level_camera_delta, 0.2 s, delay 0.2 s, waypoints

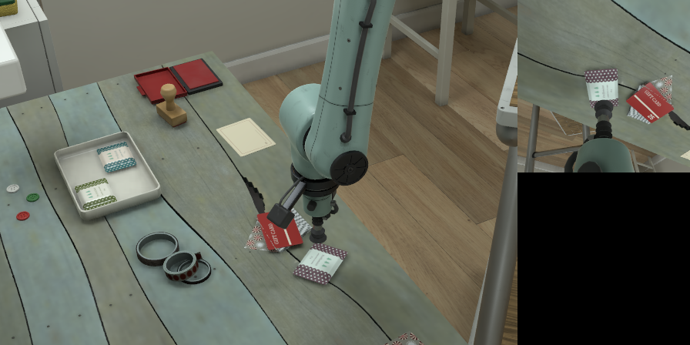R 36 819 920, 0 100 0, -94 0 35, 40. Camera 872, -4 60 80, 100 6 0

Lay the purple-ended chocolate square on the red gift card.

R500500499500500500500
